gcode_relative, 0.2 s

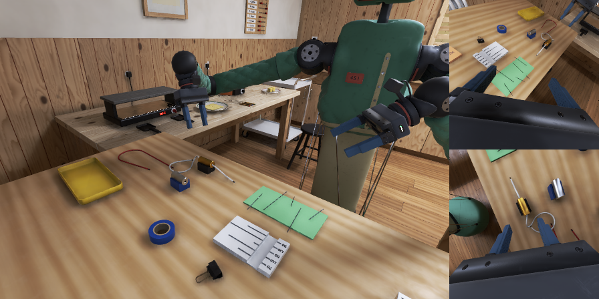R 661 -485 159, 19 36 -91, 93 -36 5, 54. L 683 -23 215, 31 -76 -57, -93 -38 0, 110. Camera 1294 -16 447, -78 -44 -44, -50 87 2

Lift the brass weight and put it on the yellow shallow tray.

T1 G91 G1 X13.0 Y12.4 Z-15.7 A-1.5 B2.0 C7.3 S47.5
T2 G91 G1 X0.0 Y0.8 Z0.4
